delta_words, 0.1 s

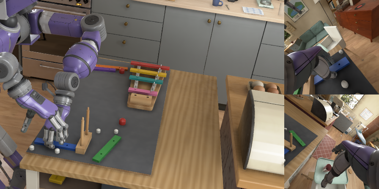R -203 670 951, 0 100 0, 99 0 -14, 96, tips 15 -12 123, 21 106 124, 4 106 125, -13 107 122. L -221 864 1175, 0 100 0, 14 0 99, 24, tips 15 -27 125, 24 -66 126, 6 -66 126, -10 -40 66. Base. Camera 1767, 6 48 88, 99 -12 0

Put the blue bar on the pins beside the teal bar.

R right 0 L down 1 tipaway 0 close 16t501491498i500503499m500505499r500500497 B500500500
